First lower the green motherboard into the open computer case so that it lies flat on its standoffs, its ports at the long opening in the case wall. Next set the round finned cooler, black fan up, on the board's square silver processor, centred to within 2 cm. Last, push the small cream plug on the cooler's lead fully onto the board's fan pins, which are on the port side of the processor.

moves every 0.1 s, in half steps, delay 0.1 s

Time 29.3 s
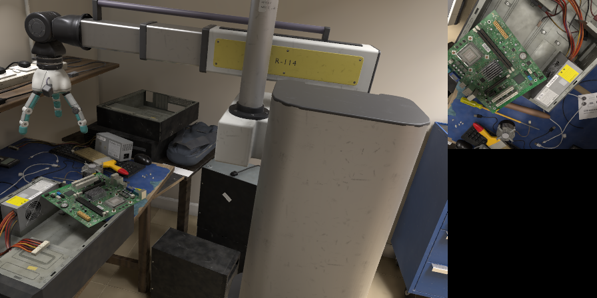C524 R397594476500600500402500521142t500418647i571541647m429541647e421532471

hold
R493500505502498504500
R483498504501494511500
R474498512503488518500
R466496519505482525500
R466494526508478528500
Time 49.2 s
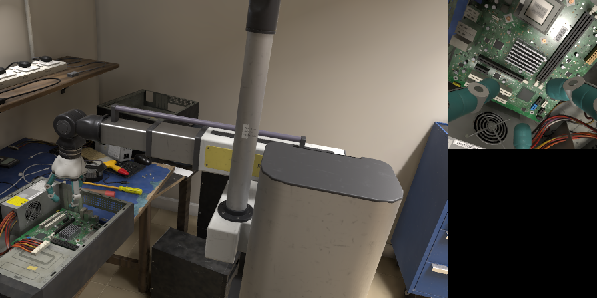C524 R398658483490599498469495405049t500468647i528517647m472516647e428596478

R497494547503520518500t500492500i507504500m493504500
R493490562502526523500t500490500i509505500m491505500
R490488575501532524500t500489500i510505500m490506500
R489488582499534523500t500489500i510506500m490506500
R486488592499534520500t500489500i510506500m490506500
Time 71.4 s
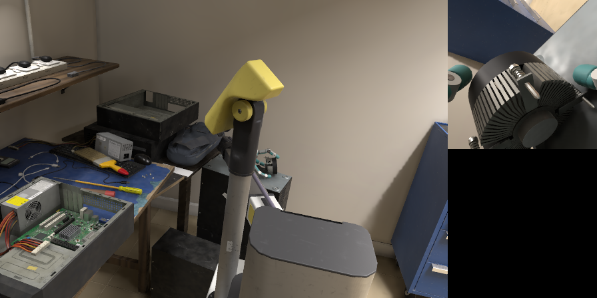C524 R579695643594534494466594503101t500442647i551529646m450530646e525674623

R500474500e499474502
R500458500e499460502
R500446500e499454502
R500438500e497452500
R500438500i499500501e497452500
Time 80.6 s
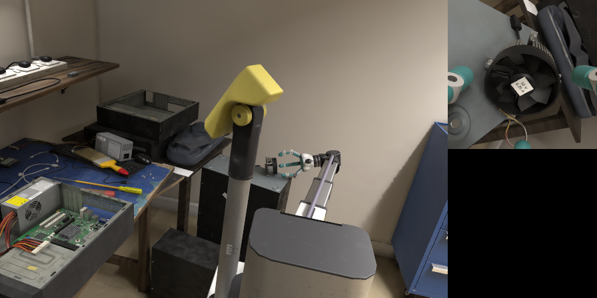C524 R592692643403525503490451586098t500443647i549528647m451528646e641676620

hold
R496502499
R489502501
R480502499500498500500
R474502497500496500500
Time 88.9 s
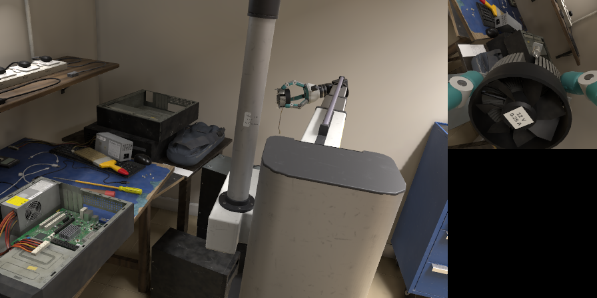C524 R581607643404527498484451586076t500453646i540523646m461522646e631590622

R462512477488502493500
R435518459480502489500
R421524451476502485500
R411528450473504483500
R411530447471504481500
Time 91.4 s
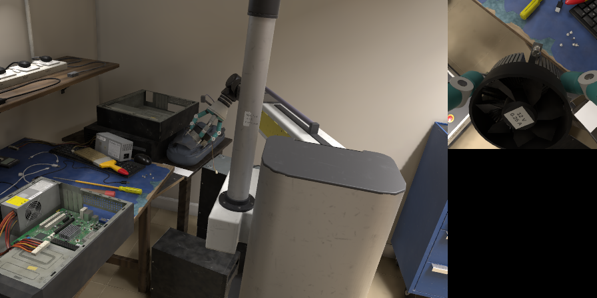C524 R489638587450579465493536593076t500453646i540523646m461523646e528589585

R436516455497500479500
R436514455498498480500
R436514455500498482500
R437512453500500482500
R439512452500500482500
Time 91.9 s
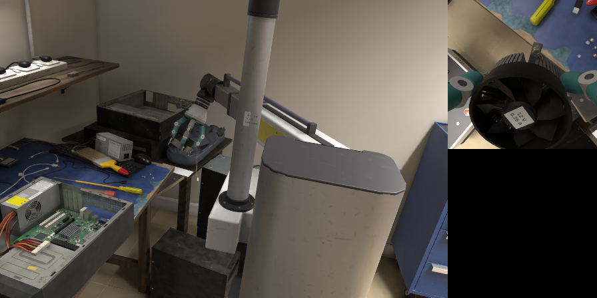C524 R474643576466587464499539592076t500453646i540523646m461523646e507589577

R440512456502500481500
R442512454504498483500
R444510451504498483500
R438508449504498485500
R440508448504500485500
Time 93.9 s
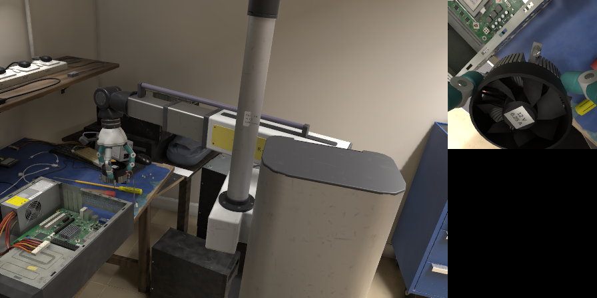C524 R422650517510598485501515599076t500453646i540523646m461523646e439589516

R474500409504488498500
R481500401501486498500
R488500402501484498500
R492500403501484498500
R494500404500484500500
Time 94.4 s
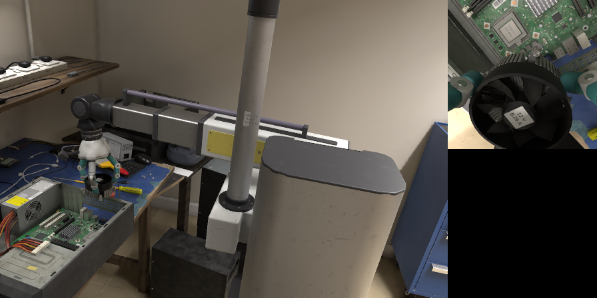C524 R417650494513599490489511599076t500453646i540523646m461522646e433589494

R497500419500486500500
R502500442500488500500
R501500470
hold
R498500499
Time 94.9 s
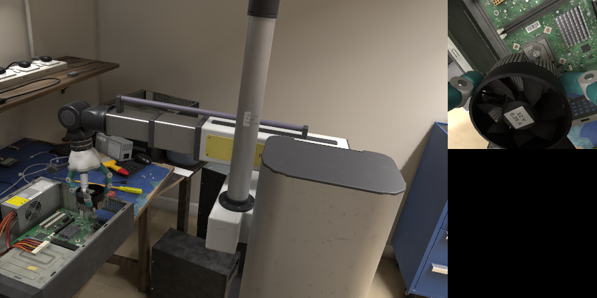C524 R416650478514599492480511597076t500453646i540523646m461522646e432589477

hold
hold
hold
hold
R501502498
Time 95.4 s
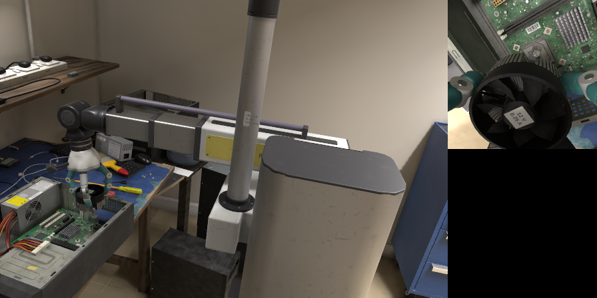C524 R416650478514599492480511597076t500453646i540523646m461522646e432589477

R501514498e498516499
R500530500e498532499
R500544500e500542500
R500556500e503548500
R500560500e504548498
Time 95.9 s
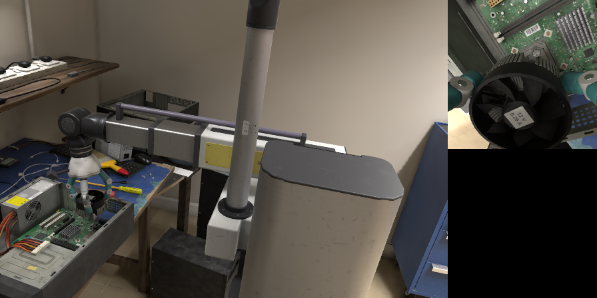C524 R416656478514599492480511597076t500453646i540523646m461522646e432594477

R500558500e501548498
R500558500e500548500
R500558500e500548500
R500558500e500548500
R500558500e500548500
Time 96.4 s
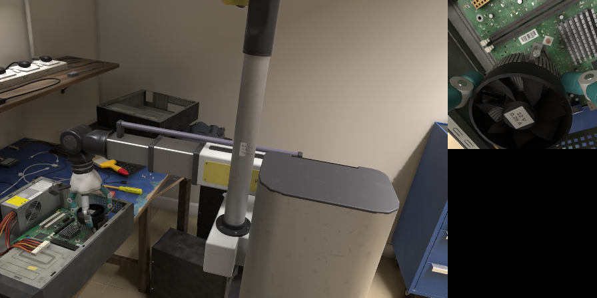C524 R416669478513599492480511597076t500453646i540523646m461522646e432607477

R502556501e500548500
R502548501e499548502
R500534500e499536502
hold
R501498498
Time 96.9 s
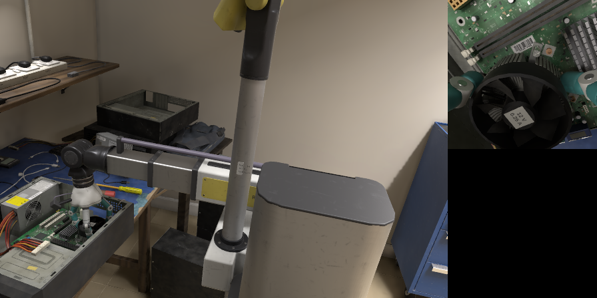C524 R416680478514599492480511597076t500453646i540523646m461522646e432619477

hold
hold
R500500500
hold
R500502500t500522495i474484492m527485492
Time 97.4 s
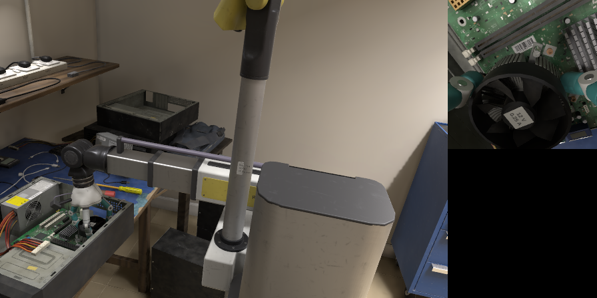C524 R416679478514599492480511597076t500453646i539523646m461522646e432619477

Rt500509499i489493498m512494498
Rt500499500i500500501m500500501
Ri500501500m499500500
hold
Rt500499500i500500499m500500499
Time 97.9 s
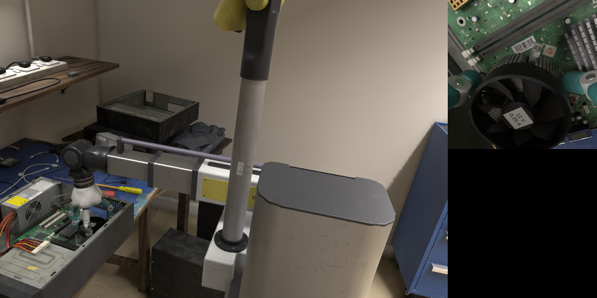C524 R416680478514599492480511597081t500451647i541524647m459523647e432619477

Rt500498500i502500500m499501500
Rt500494500i506502500m494504500
Rt500493500i507503500m492505500
Rt500496500i505503500m495503500
Rt500499500
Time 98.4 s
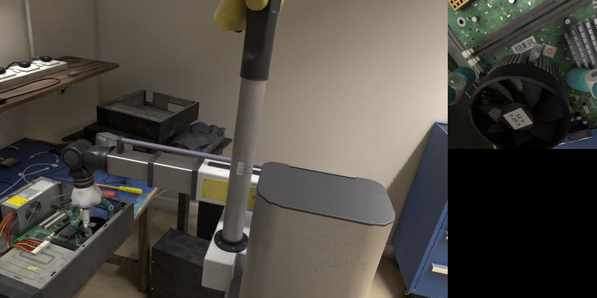C524 R416680478514599492480511597093t500444647i547527646m453527647e432619477

Rt500501500
hold
hold
hold
hold
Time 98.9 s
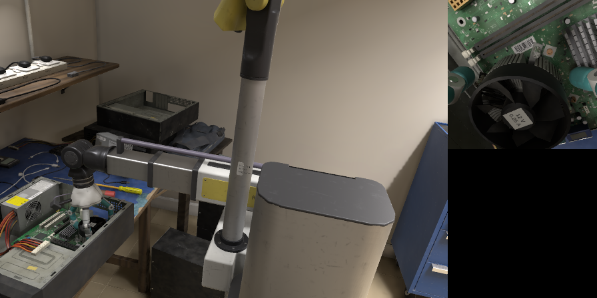C524 R416680478514599492480511597095t500444647i548528646m452527647e432619477

R500498500
R500488500e500488500
R500474500e500474500
R500456500e500462500
R500444500e499454502
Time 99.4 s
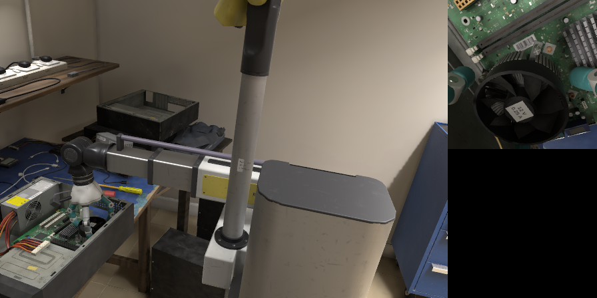C524 R416677478514599492480511597095t500444647i548528646m452527647e432617477

R500438500e496450502
R502438501e499452502
R500440500e500452500
R500440500e500452500
R500440500e500452500
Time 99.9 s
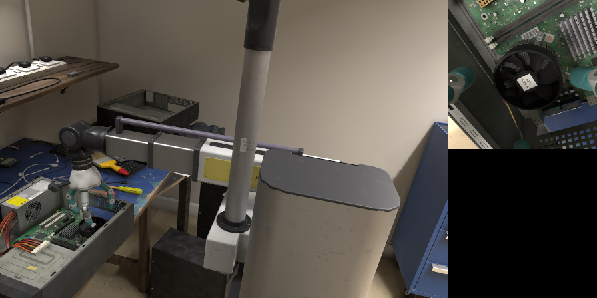C524 R416664478515599491480512597095t500444647i548528646m452527647e431604478

R500440500e500452500
R500442500e501452498
R500452500e504452498
R500468500e504466498
R501486498
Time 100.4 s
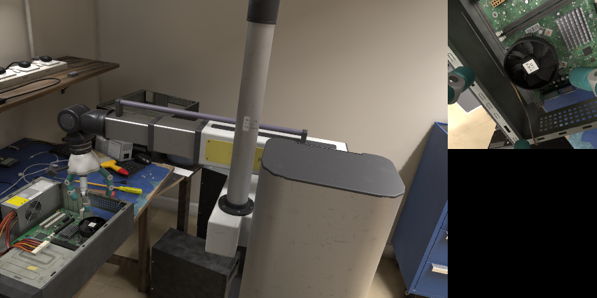C524 R416652478514599492480511597095t500444647i548528646m452527647e431592477

hold
hold
hold
R508498512496494502500t500501500i498499500m501500500
R511498527492488506500t500505500i495497500m504498500
R521498543487482510500t500508500i492496500m507496500
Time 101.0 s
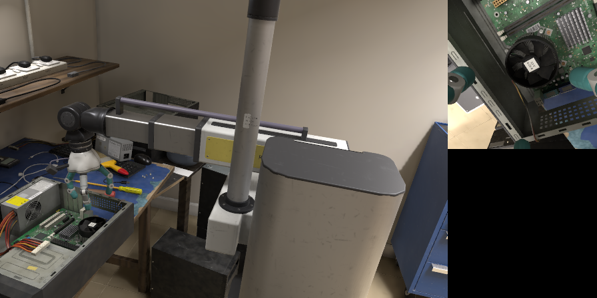C524 R416651479514599491479512597095t500445647i548527646m452527647e432590478

R523498550483478514500t500510500i491495500m509495500
R527498559483474517500t500511500i490494500m510494500
R529498563485474519500t500511500i490494500m510494500
R529496563486474520500t500511500i490494500m510494500
R527494559487474523500t500511500i490494500m511494500
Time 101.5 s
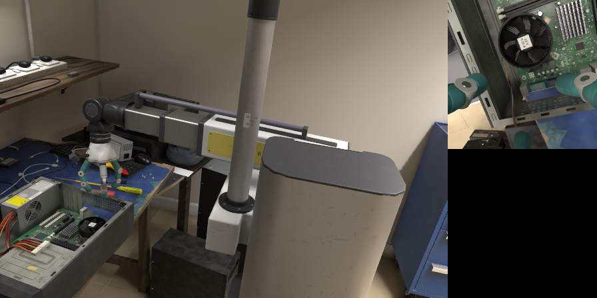C524 R422650491504598480459520589067t500459647i535520646m464521647e443590494

R528492557488474524500t500511500i490494500m511494500
R531492560491474524500t500511500i490494500m511494500
R527490564494476526500t500511500i490494500m510494500
R527490561496476527500t500503499i496498499m504497499
R525490549497480523500t500501500i499500500m501499500
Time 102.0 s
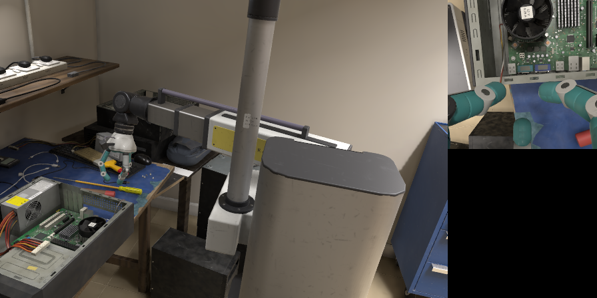C524 R429649506489595470436517575032t500476647i521512647m479512647e457590512

R518494538499486517500t500502500i499499500m502499500
R509496520500492510500t500502499i498499499m503499499
Rt500505498i493496497m508496497
Rt500502500i499499500m501499500
Rt500501500i499499500m502499499
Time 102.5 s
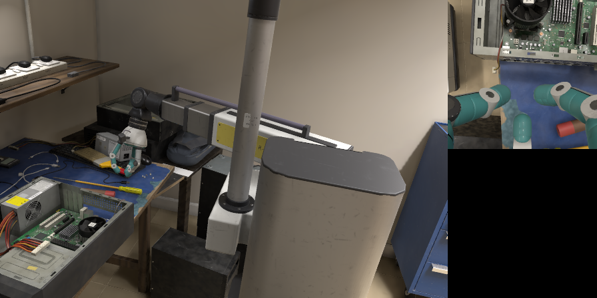C524 R432647514480592467427509567023t500480645i517510645m484510646e464590520

Rt500504499i496498499m504497498
R502504501t500499501i502501501m499501501
R502514501t500501500i498499500m502499500e500514500
R502530501t500498501i503502502m496502502e500530500
R500546500e498542499
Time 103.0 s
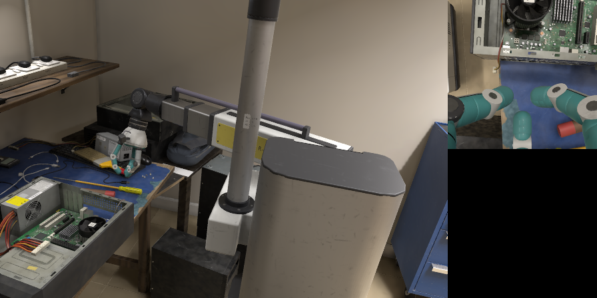C524 R432648514480592467427509567019t500482646i515509645m486508645e464591520

R500558500t500499501e497548495
R500562500e495548493
R500562500e497548495
R500560500e497548497
R500558500e498548499
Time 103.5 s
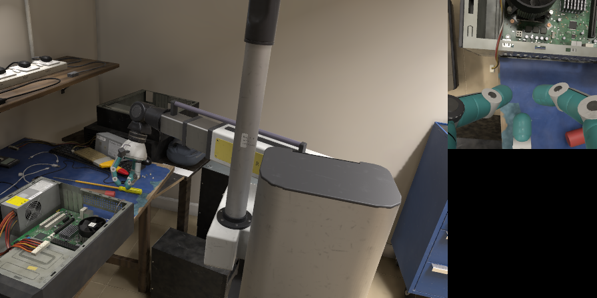C524 R433660514481593468427508568023t500481647i517510647m483509646e464603519

R500558500e500548500
R500558500e500548500
R500554500e500548500
R500544500e503548505
R500528500e502530504
